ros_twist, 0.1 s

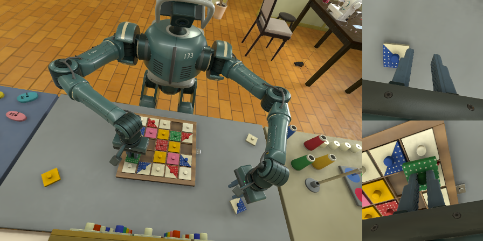R 506 -98 66, 0 -1 -100, -7 -100 1, 13. L 599 298 70, 4 -13 -99, -95 -31 0, 28. Base. Camera 766 7 704, -58 9 -81, -7 98 16

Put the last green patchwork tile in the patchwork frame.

right_twist: {linear: {x: -0.062, y: 0.125, z: -0.001}, angular: {x: 0.03, y: -0.01, z: 0.17}}
right_gripper: {position: 0.000}
left_twist: {linear: {x: 0.082, y: 0.123, z: 0.004}, angular: {x: -0.08, y: -0.04, z: 0.30}}
left_gripper: {position: 0.028}
cmd_vel: {linear: {x: 0.000, y: 0.000}, angular: {z: 0.00}}
